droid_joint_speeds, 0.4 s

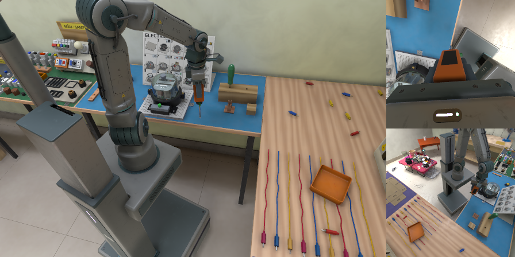R joints -29 -1 -46 128 -1 52 40, 379 -99 197, 0 0 -100, -83 -56 0, 42. Torso joints 455. Base. Camera -325 -520 824, 58 38 -72, 50 -87 -6

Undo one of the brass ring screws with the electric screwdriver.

[-0.27, -0.20, 0.39, -0.34, -0.10, 0.50, -0.05, 0.71, 0.000, 0.000, 0.000, 0.000]
